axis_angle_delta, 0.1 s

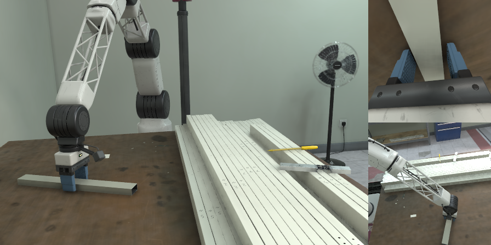R 832 -267 16, 0 0 -100, 92 -38 0, 56. Camera 1823 -54 411, -97 12 -23, 13 99 -3

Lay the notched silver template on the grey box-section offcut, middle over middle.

position: 0.0 0.0 1.7; rotation: 0.60 -0.62 -0.50 0.1
